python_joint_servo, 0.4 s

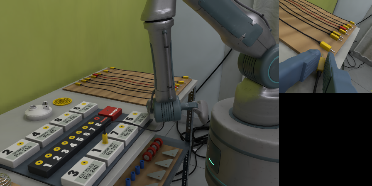R joints -14 45 142 -77 68 4, 320 -159 886, -4 -94 -34, -100 2 6, 11. Torso joints 164. Base. Camera 395 750 1283, 2 -93 -36, -100 -2 0
arm.servo_j([-0.242, 0.785, 2.485, -1.338, 1.186, 0.077])
arm.gripper.move(0.011)
torso.move(0.164)
base.move(0.000, 0.000, 0.000)

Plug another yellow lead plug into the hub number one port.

arm.servo_j([-0.242, 0.737, 2.493, -1.323, 1.179, 0.034])
arm.gripper.move(0.000)
